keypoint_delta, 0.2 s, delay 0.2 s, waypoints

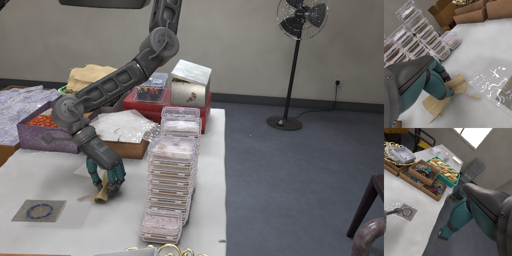R -468 199 765, 0 100 0, -8 0 -100, 96, tips 15 -12 123, 21 106 124, 4 106 125, -13 107 122. L -204 547 763, 5 100 -2, -92 5 39, 13, tips 16 -32 124, 20 -59 125, 4 -60 125, -13 -55 122. Camera 565, 2 43 90, 100 -4 0

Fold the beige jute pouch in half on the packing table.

R500500500 L500496501503500498495500502t499500500i500501500m500500500r500500499
